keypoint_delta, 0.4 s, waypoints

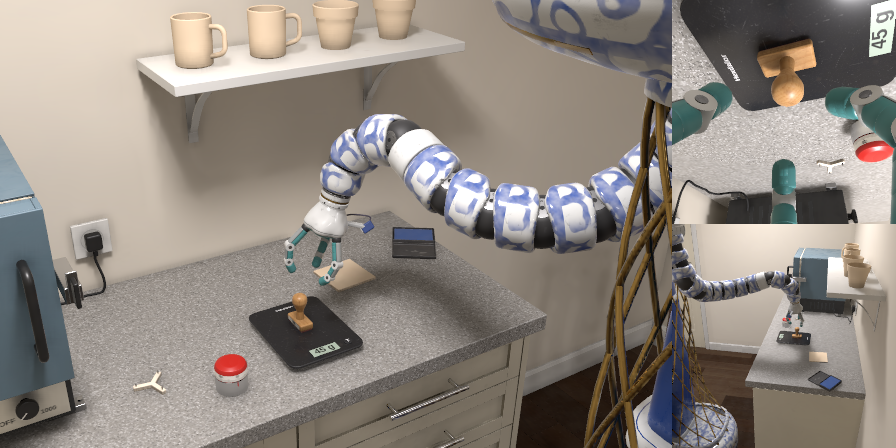R -53 785 1369, -30 95 -8, -24 -16 -96, 66, tips 0 -45 147, 33 19 147, -33 19 147. Camera 933, 0 45 90, 100 0 0

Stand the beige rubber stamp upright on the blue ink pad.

R497511499492495473506503524t500510499i493496499m507496499
